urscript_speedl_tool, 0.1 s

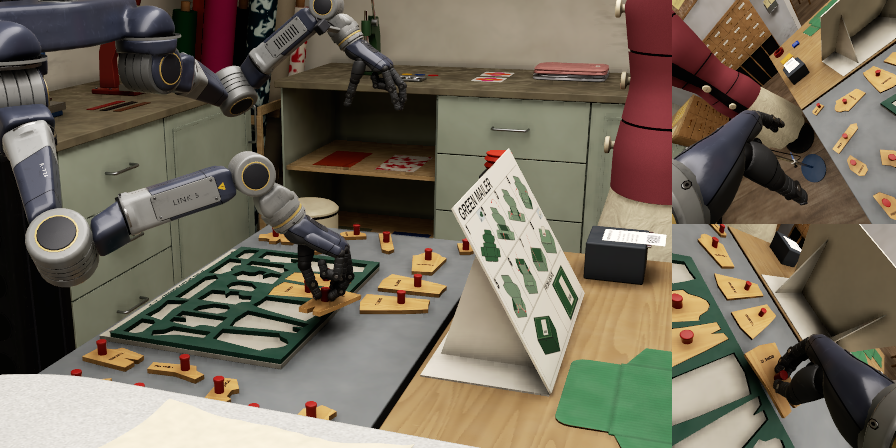R -24 537 1407, 0 100 -1, 99 0 16, 8, tips 15 36 124, 23 58 126, 6 58 126, -10 41 63, -21 39 57. L 79 323 1995, 0 100 0, -93 0 36, 96, tips 15 12 123, 23 -106 124, 6 -106 125, -10 -40 66, -21 -39 60. Base. Camera 612, 0 29 96, 100 1 0

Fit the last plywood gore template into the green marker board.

speedl(in_tool([0.041, -0.083, 0.000, -0.02, -0.04, -1.69]), a=5) # right
rq_move(255) # right
set_thumb([0.000, 0.000, 0.000]) # right
set_index([0.000, 0.000, 0.000]) # right
set_middle([0.000, 0.000, 0.000]) # right
set_ring([0.000, 0.000, 0.000]) # right
set_little([0.000, 0.000, 0.000]) # right
speedl(in_tool([0.000, 0.000, 0.000, 0.00, 0.00, 0.00]), a=5) # left
rq_move(0) # left
set_thumb([0.000, 0.000, 0.000]) # left
set_index([0.000, 0.000, 0.000]) # left
set_middle([0.000, 0.000, 0.000]) # left
set_ring([0.000, 0.000, 0.000]) # left
set_little([0.000, 0.000, 0.000]) # left
set_base([0.000, 0.000, 0.00])
